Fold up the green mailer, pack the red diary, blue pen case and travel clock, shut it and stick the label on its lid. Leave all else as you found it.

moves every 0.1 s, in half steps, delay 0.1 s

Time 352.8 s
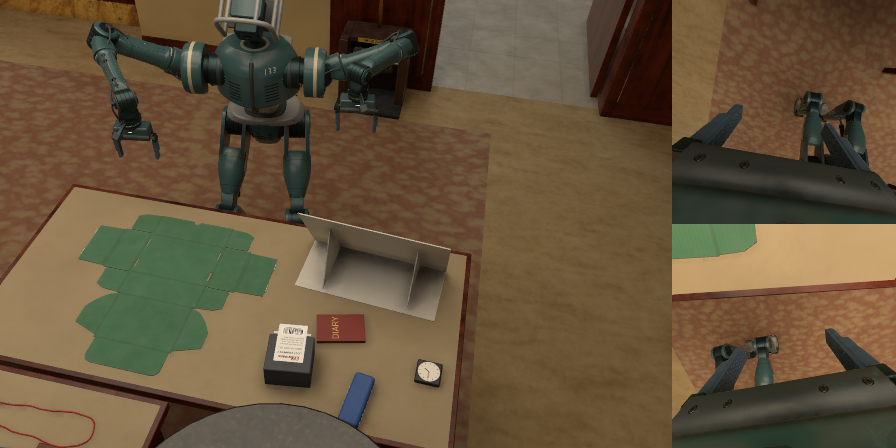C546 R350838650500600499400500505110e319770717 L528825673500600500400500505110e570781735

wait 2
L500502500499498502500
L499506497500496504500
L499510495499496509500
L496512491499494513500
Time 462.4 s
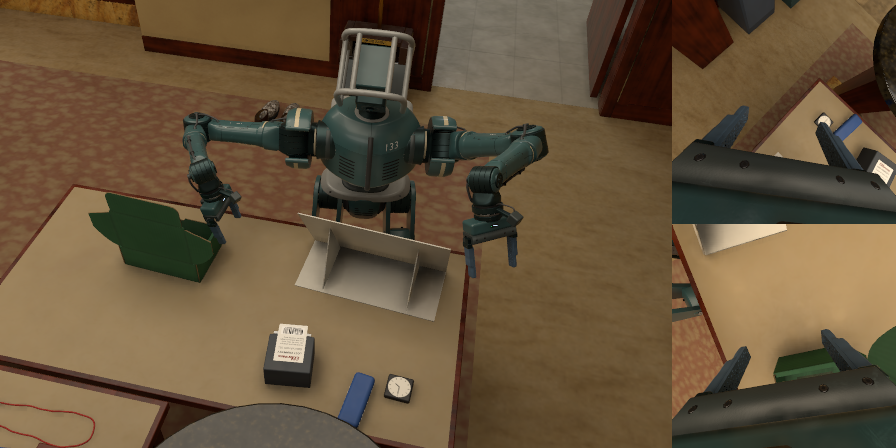C546 R433838568526596492470500405099e403804644 L601781484516586452406500467094e634755568

L500500500e496494502
R500500500
hold
hold
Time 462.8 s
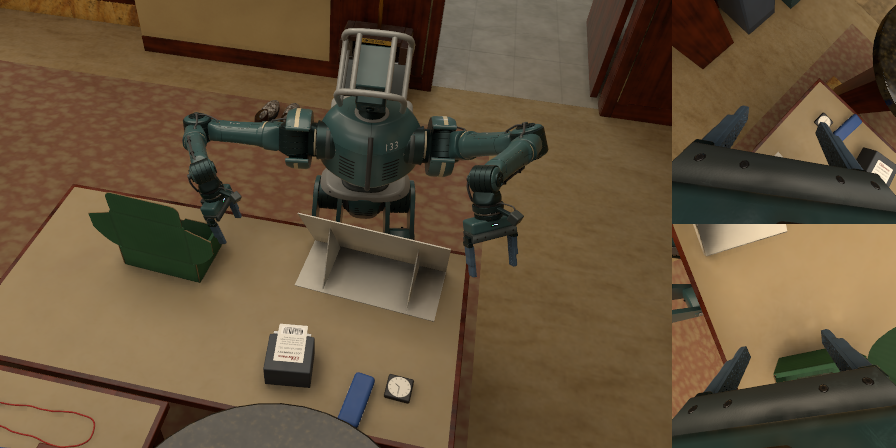C546 R434838568526596492470500405099e403804643 L601781484516586452405500467094e633754569

B498502495
B494506487
B489510478
B485513469
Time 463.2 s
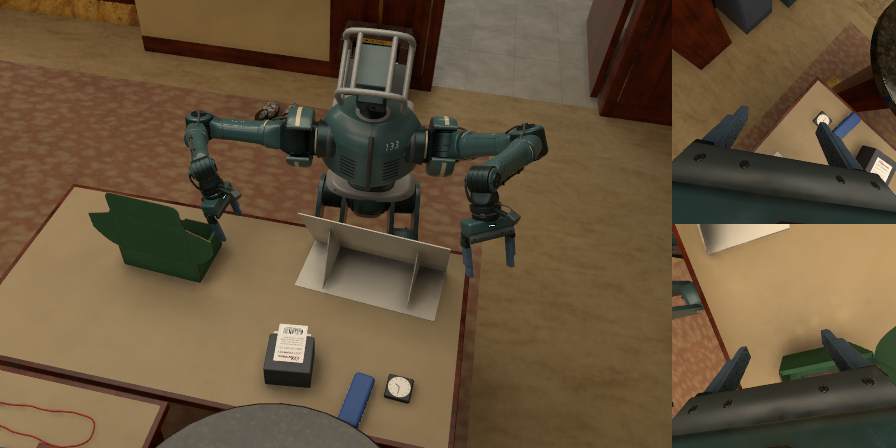C546 R434838572526596491468500405099e405804647 L599781484515587452405500470094e633754568

B481517460
R500500500 B478521452
B475525445
B472527438
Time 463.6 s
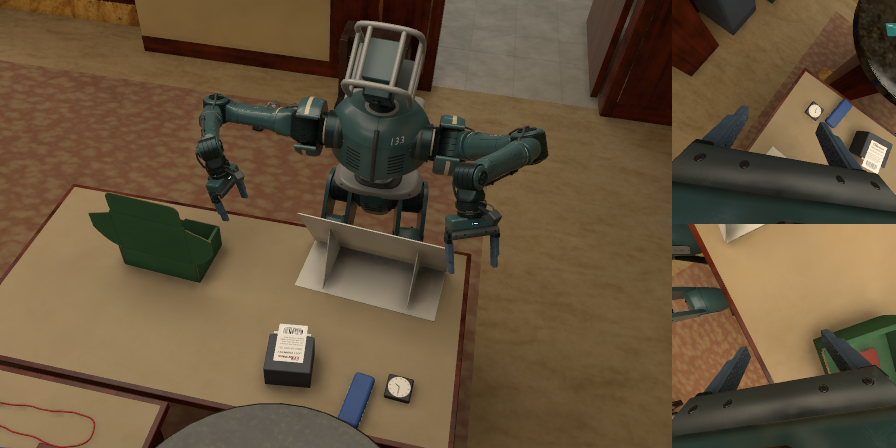C546 R435838594525596488456500410099e415804669 L587781485509587451402500483094e633754564

B470530432
B468532428
B466534425
B465535422
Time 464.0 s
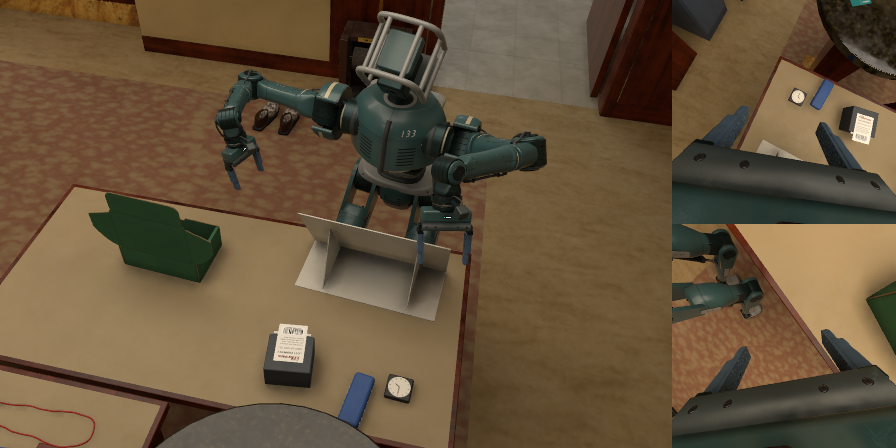C546 R444838628521596483438500422099e439804705 L570781489498587450400500504094e631754558

B465536420
B465536419
B465536420
B465535422
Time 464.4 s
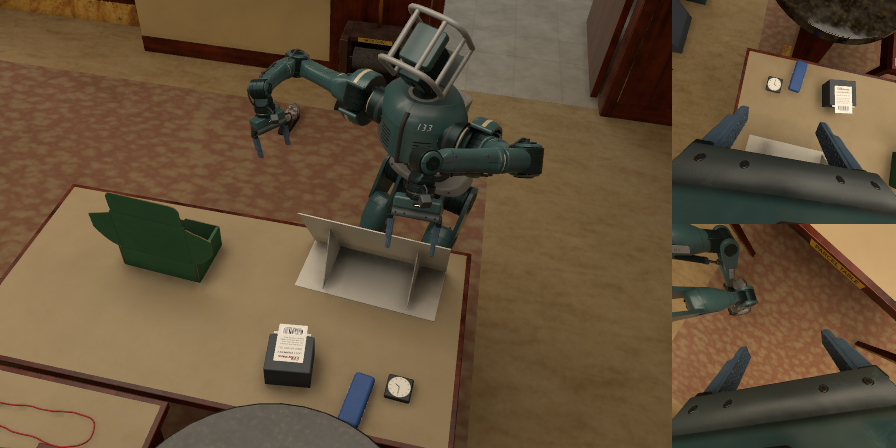C546 R463838665517596478421500439099e476804740 L551781499486587452404500528094e627754551

B466533425
B468532428
B470530433
B472527439
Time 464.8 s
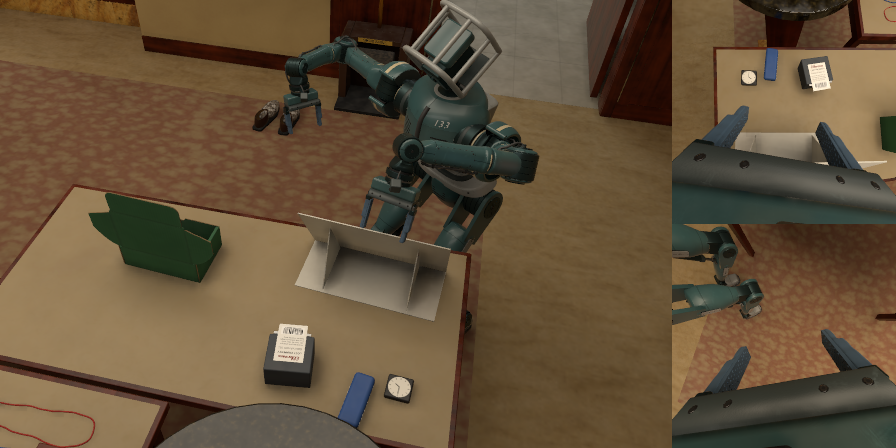C546 R488838693511596475409500459099e519804764 L536781513476587456413500549094e622754545

B475524445
B479521452
B482517460
B486513469
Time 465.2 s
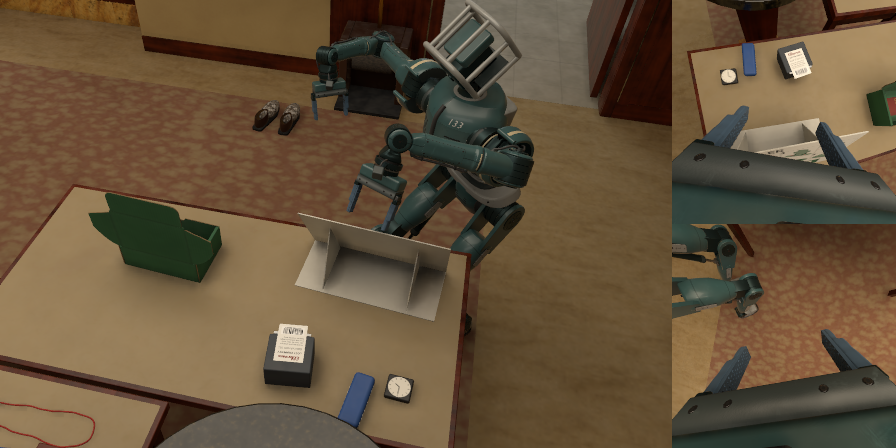C546 R509838710507596473403500474099e553804775 L528781523469586461422500562094e617754542

B490509478
B494505487
hold
hold
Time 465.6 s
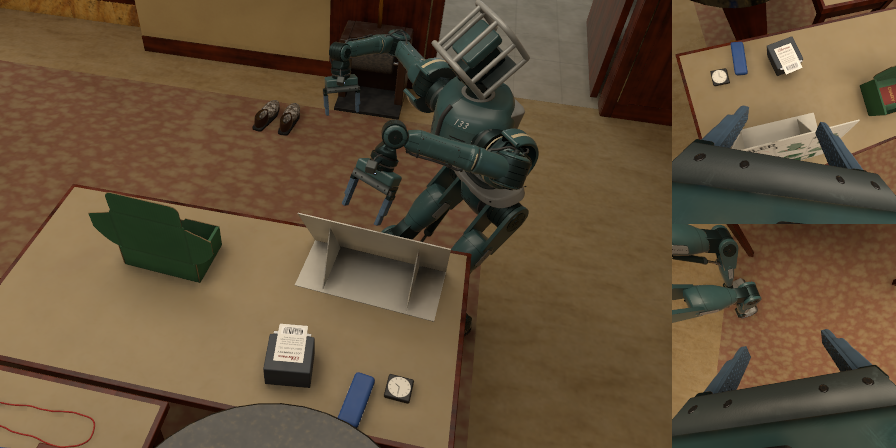C546 R518838715505596473402500480099e568804778 L525781528467586463426500567094e615754541

hold
hold
hold
L519512462500494500500
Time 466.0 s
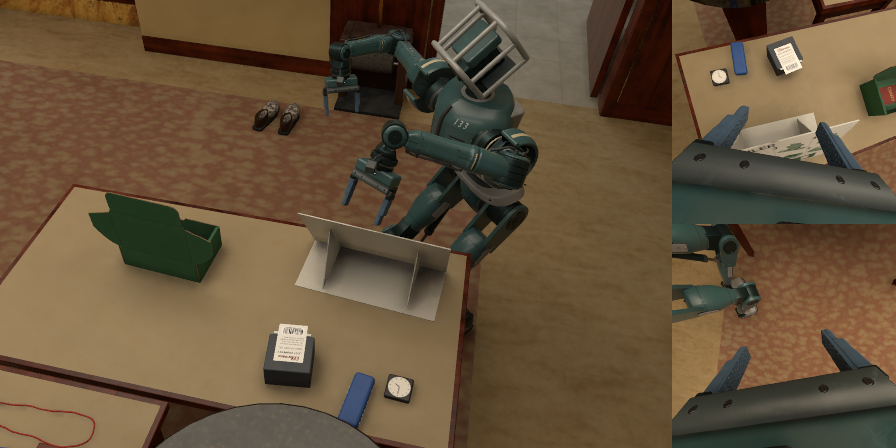C546 R517838715505596473402500480099e568804778 L525781528467586463425500567094e615754541

L535524423500490500500
L544528405500488500500
L545528408500488500500
L543526411500488500500
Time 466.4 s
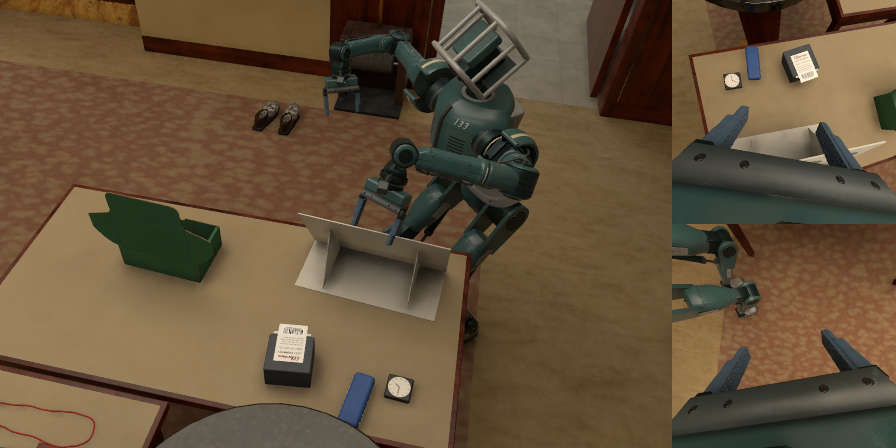C546 R517838715505596473402500480099e568804778 L533785512469587460421500561094e620758536

L543528411500488500500e529520483
L541534415500488500500
L538540422498486499500
L532554433498486499500
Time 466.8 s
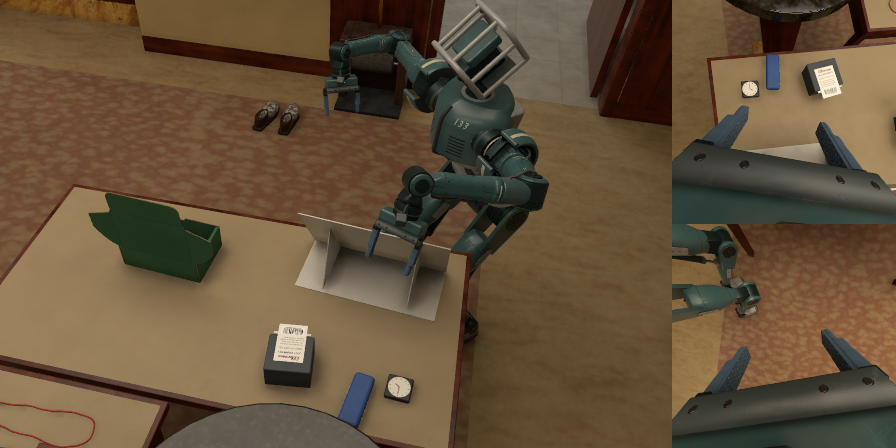C546 R517838715505596473402500480099e568804778 L542793493473587458415500553094e627763532

L526570446500488500500
L521584459500488500500
L518592467500488500500
L516596470500488500500
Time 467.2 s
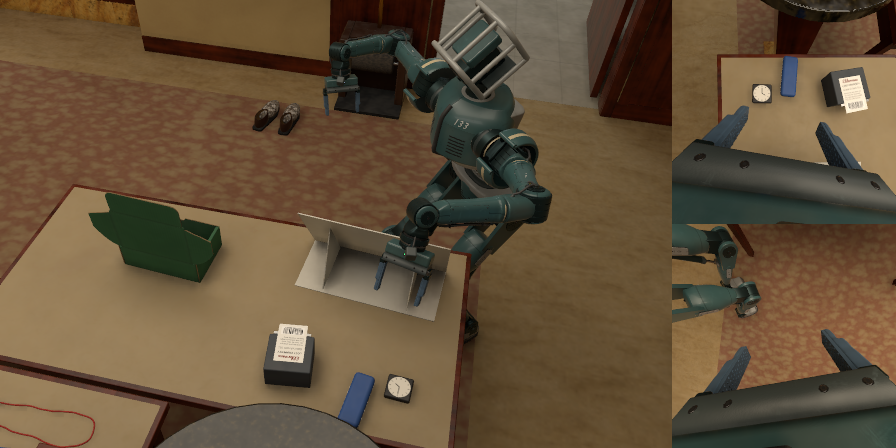C546 R517838715505596473402500480099e568804778 L547809482478587455411500545094e630770528

L515596472499488502500
L514596469499488502500
L517596468500488500500
L516596470500488500500
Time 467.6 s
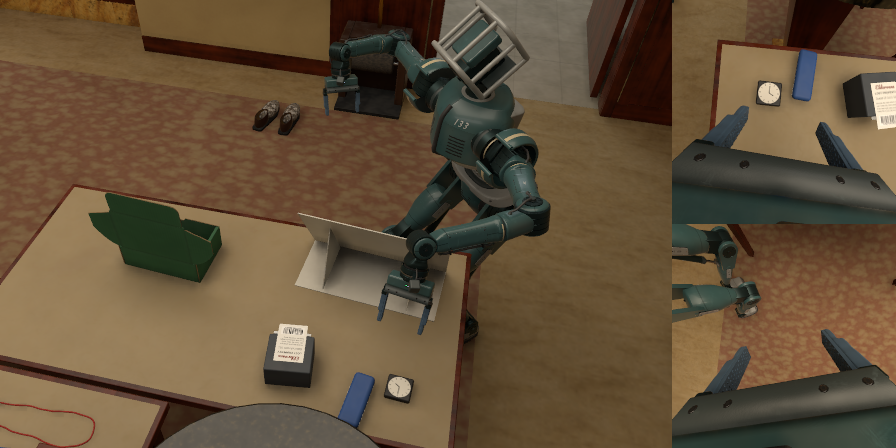C546 R517838715505596473402500480099e568804778 L551830475482586453407500536094e632778526

L515594472500488500500e494548491
L515588472500490500500
L514578473502490501500
L508552484500494500500
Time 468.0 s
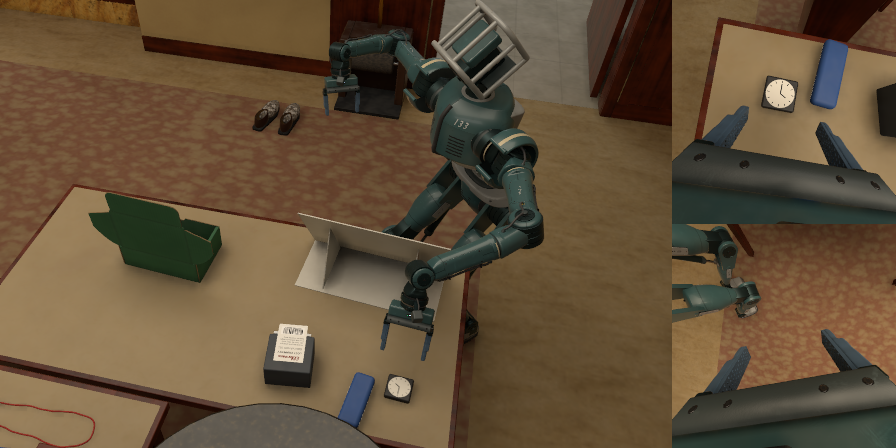C546 R517838715505596473402500480099e568804778 L554850468486587452404500528094e630787524

L504526493500496500500
L501508498
L500502500
hold
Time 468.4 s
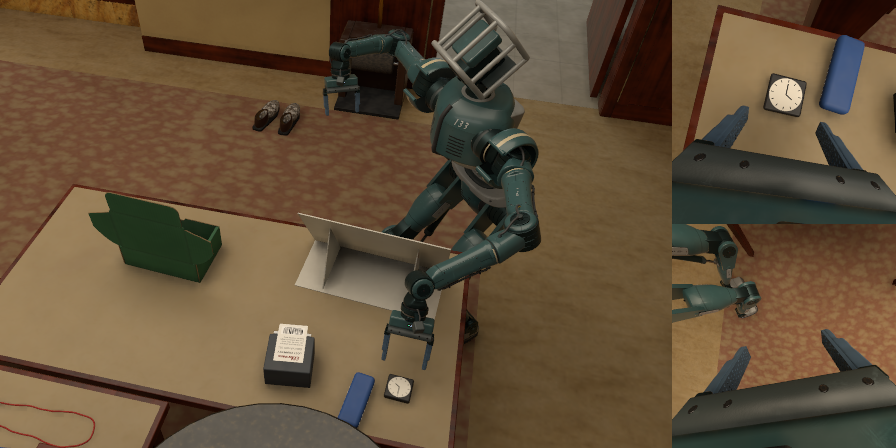C546 R517838715505596473402500480099e568804778 L555856467488587452403500525094e628790524

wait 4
L497498501
hold
hold
hold
L498518480500502500500
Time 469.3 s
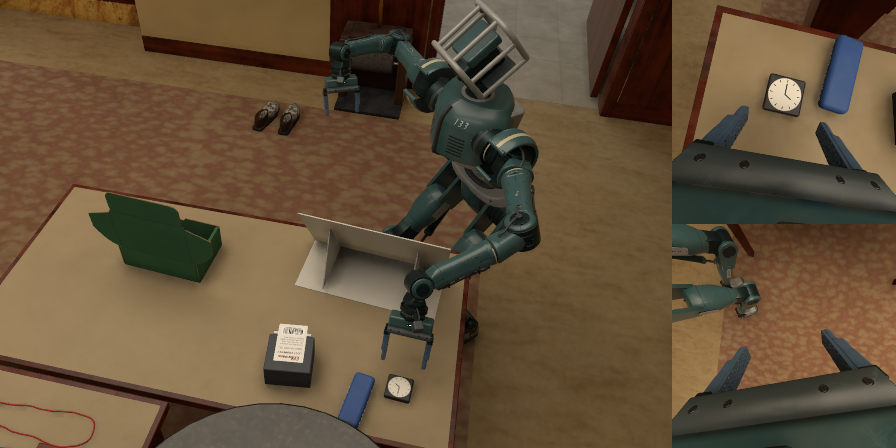C546 R517838715505596473402500480099e568804778 L555855467488587452403500525094e628790524

L495538462500504500500
L493550461500504500500
L493550470
L495540478
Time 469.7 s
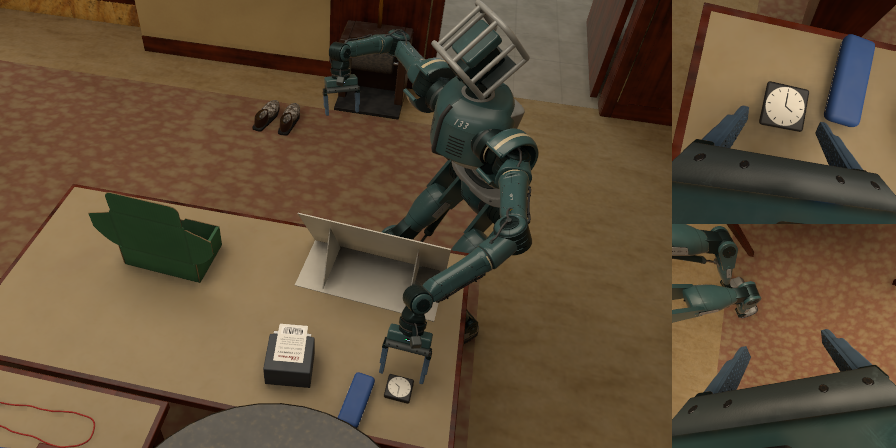C546 R517838715505596473402500480099e568804778 L554864460487587452404500527094e623794524

L496528484
L496514491
hold
hold
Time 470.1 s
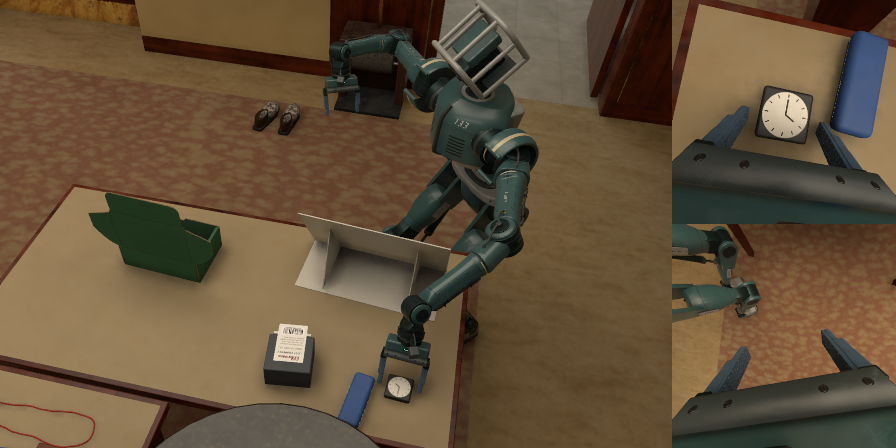C546 R517838715505596473402500480099e568804778 L553868457486587452404500527094e618798525

L501504498500500500493
hold
L501504498500500500493
L500504500500500500493
L500504500500500500493
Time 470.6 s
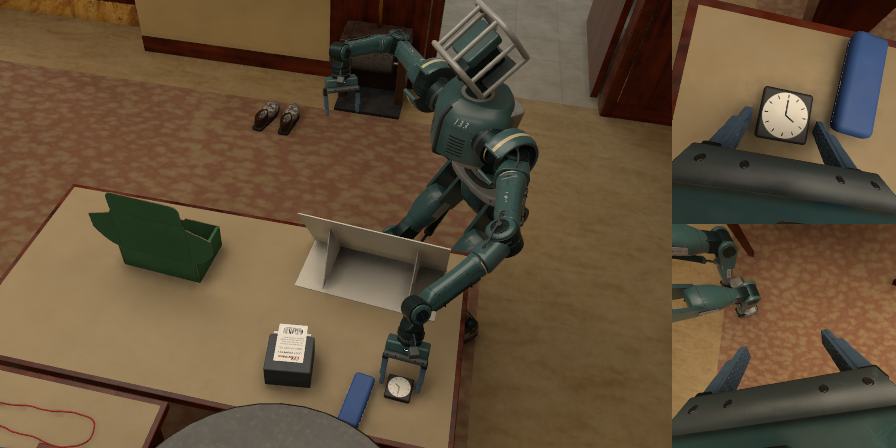C546 R517838715505596473402500480099e568804778 L553868457486587452404500528084e619798525

L500504500500500500493
L500504500500498500493
L503504499500498500493
L500504500501500498493
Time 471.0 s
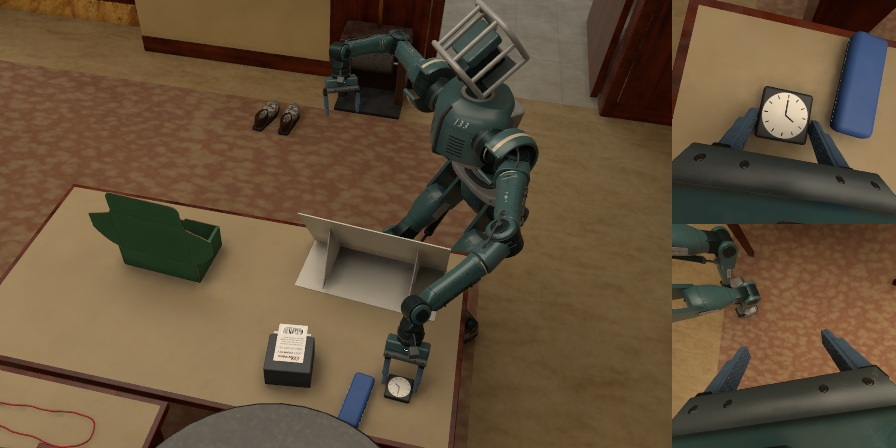C546 R517838715505596473402500480099e568804778 L553868457486586452404500527071e619798525

L500504500501500498493
hold
hold
hold
hold
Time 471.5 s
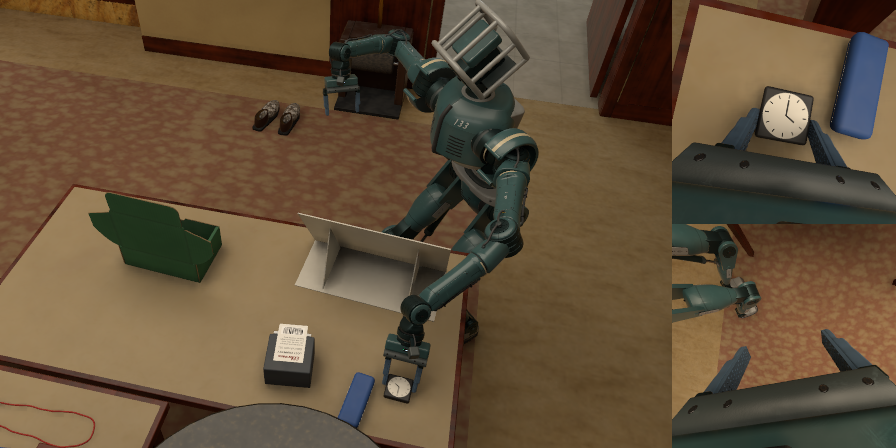C546 R517838715505596473402500480099e568804778 L553868457486586452404500527067e618798525

R500496500 L502500501
R500486500e500486500 L502490501e500484500
R498470499e500470500 L500472500e497468501
R500458500e500456500 L498454499e500456500
R500448500e498454499 L500446500e503450499
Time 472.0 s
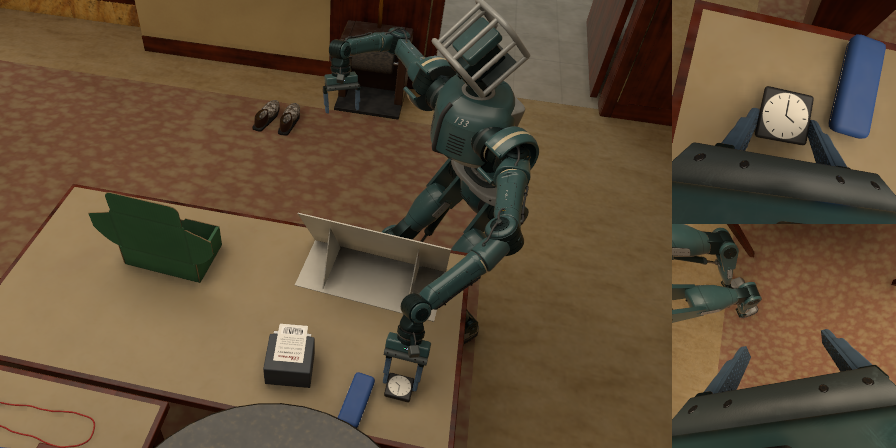C546 R517835715505596473402500480099e568801778 L553865457487587452404500527067e618795525

R500448500e498454499 L500446500e505450499
R500452500e500454500 L500450500e503452499
R500456500e500456500 L500456500e500454500
R500456500e500456500 L500456500e500454500
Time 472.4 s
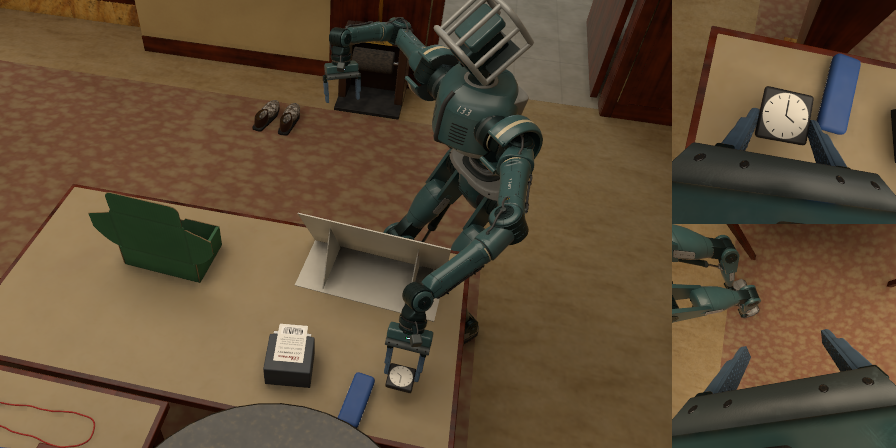C546 R517823715505596473402500480099e568791778 L553854457487587452404500527067e619784525

R500458500e502454501 L500456500e500456500
R500458500e502456501 L500458500e500456500
R500466500e502458501 L500466500e500460500
R500478500e503468502 L500480500e497472501
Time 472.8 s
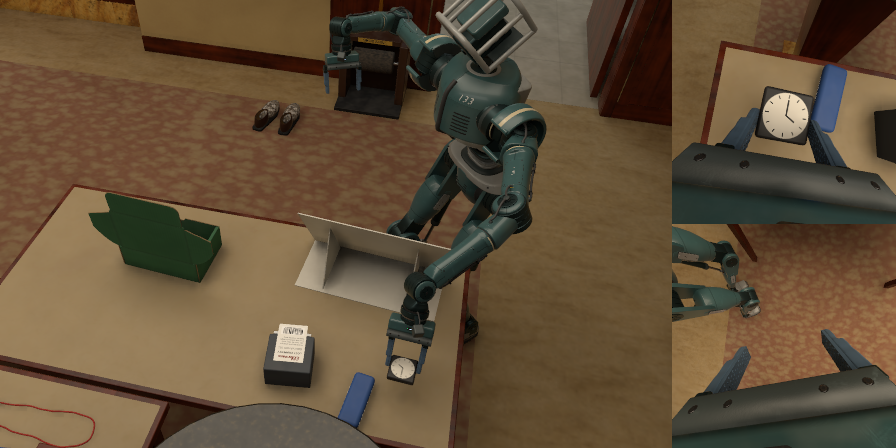C546 R517814715505596473402500480099e568781778 L553844457487587452404500527067e618774525

L500492500
hold
hold
hold
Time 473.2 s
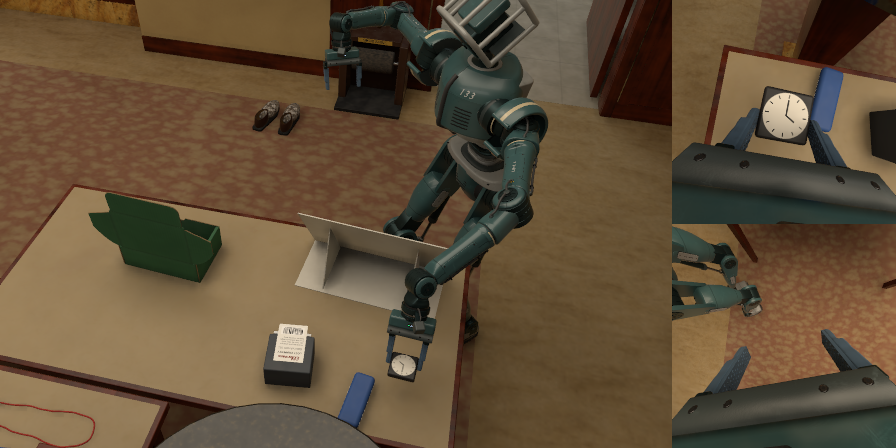C546 R517811715505596473402500480099e568777778 L553842457487587452404500527067e618771525

hold
R480496497500516500500 L498464522500508500500
R461492495500532500497 L495428546500514500500
R454490495500538500500 L495412553499516502500
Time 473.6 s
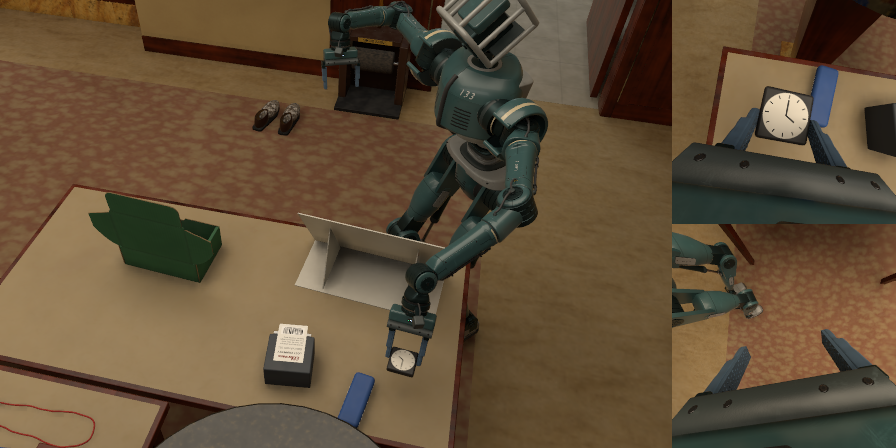C546 R514810714503596473401500488099e567777778 L553837460485587452405500531067e620769525

R455490493500540500500 L495414553500516500500
R455490493502540501500 L495416553500516500500
R455490493502538501500 L494416555500516500500
R455490493499538502500 L494416555500514500500
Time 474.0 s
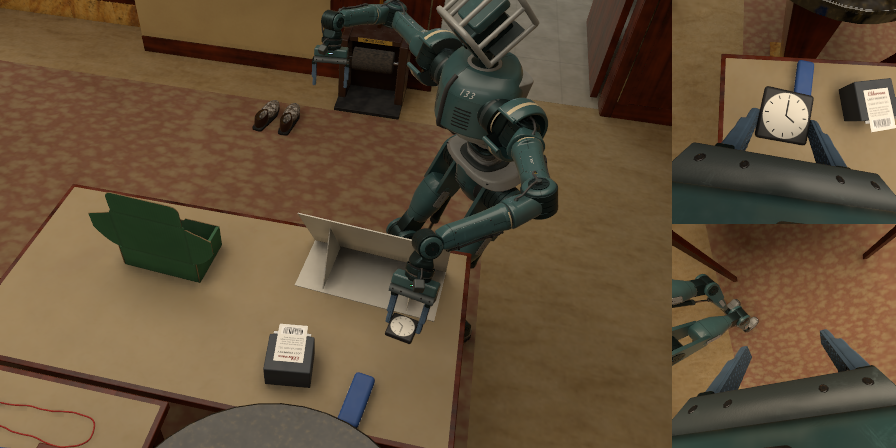C546 R504808713495596473402500517096e562774776 L552818472479586454409500542067e631761524

R454490495499538502497 L494418555501514498500
R454490495500538500500 L495428562501516498500
R455490496500538500500 L494440571500516500500
R456490494502538501500 L491452579500516500500e517480503
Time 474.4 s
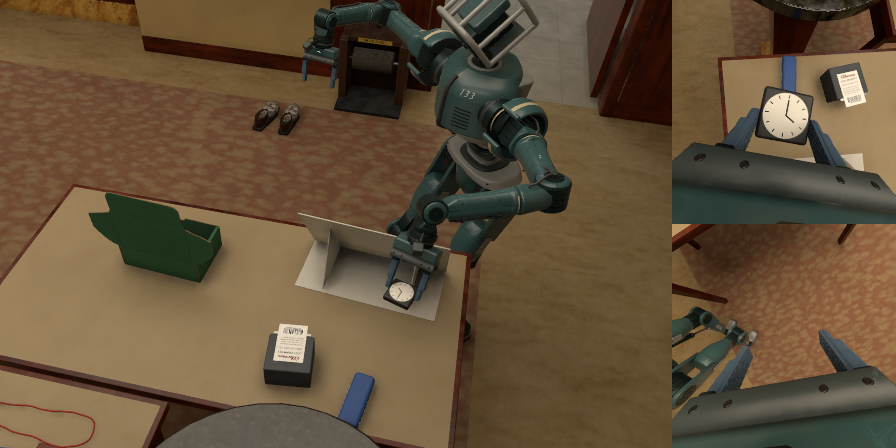C546 R494806712488596475411500545093e556772774 L550802485474586457415500552067e637756524

R455490493502538501500 L493462585500516500500
R454492495500538500500 L493470592501516498500
R455492496500538500497 L493476596503516499500
R455490496501538503500 L492478598502516501500
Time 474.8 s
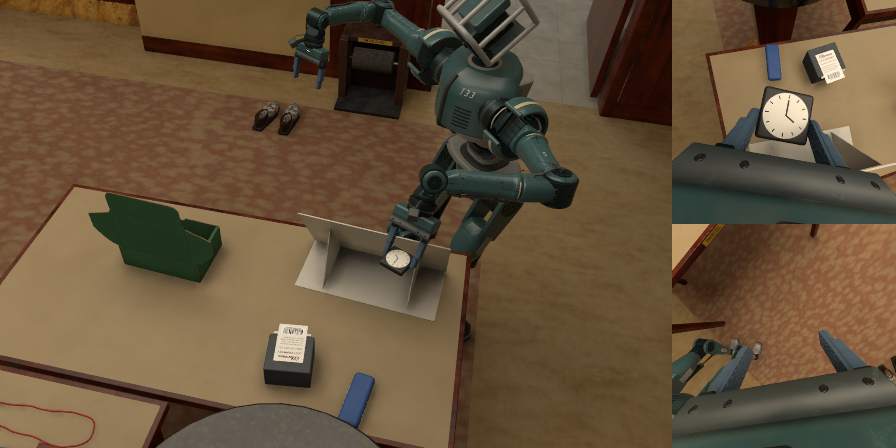C546 R484804711481596480428500569093e550769771 L549793505469586460422500562067e640753525

R455490496501538503500 L492480598500516500500
R457490497500538500500e471482478 L492480598500516500500e484476507
R457490497500538500500 L490478597502516501500
R456488494500538500500 L492478598503516499500
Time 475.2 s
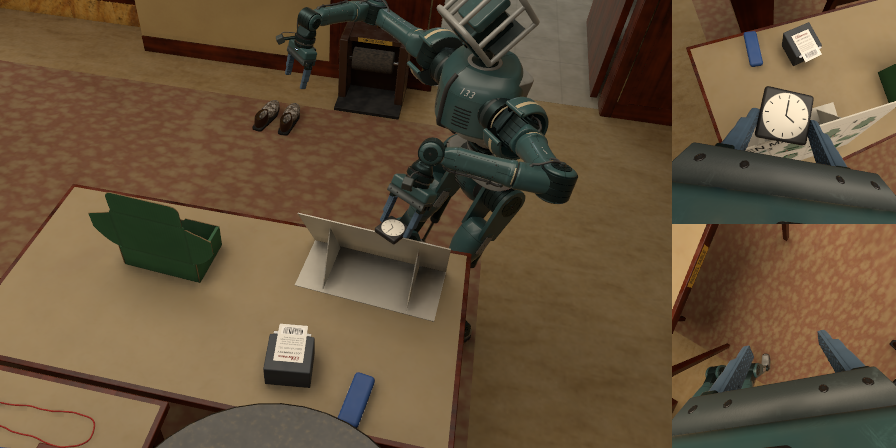C546 R475802710476596487451500587090e543766766 L547789526464586464430500571067e639750526

R456490494500538500496 L493480592501514498500
R455490496502538501500 L496488556500508500500
R457490497502538501500 L498496518
R458490496501538503500
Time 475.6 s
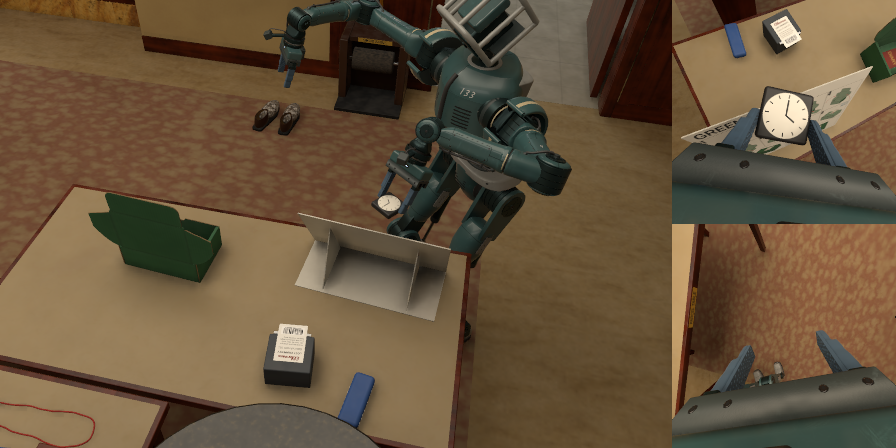C546 R465799709473596494478500598086e536763760 L545785542461586467436500577067e634745527

R458490496499538502500
R457490497500538500500
R457490497502538501497e469478458 L500500500
R458490496502538501500
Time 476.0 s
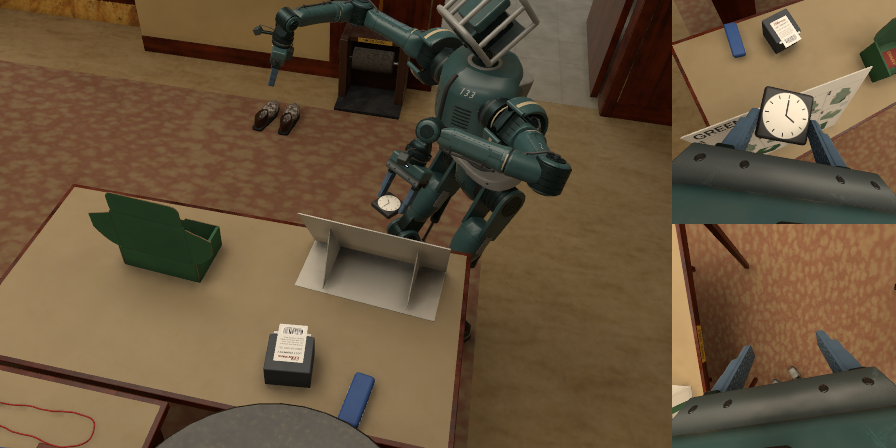C546 R456797708473596502507500600086e530760753 L545785541461586468436500577067e634745527

R458488496499536502500
R462492498500534500495
R466492498502532501500
R476494497502522501500
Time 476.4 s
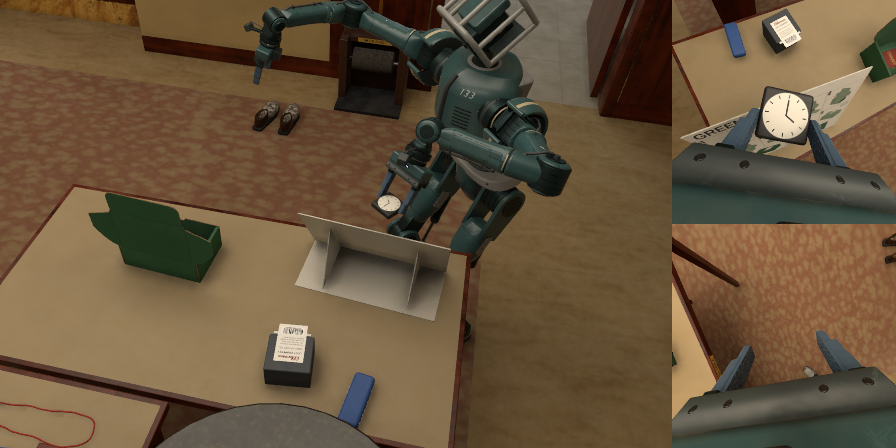C546 R447795708474596509534500594084e524757743 L545785541461586468436500577067e634746527

R489498498500510500500
R496500500
hold
hold
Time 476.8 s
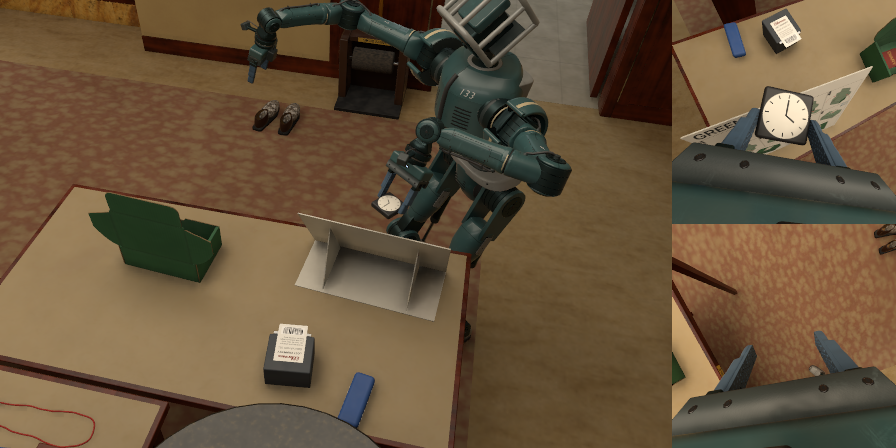C546 R444794707475596511541500591081e521756738 L545785541461586468436500577067e634746527

hold
B501499502
B501498506
R500500500 B502497512
B503495519
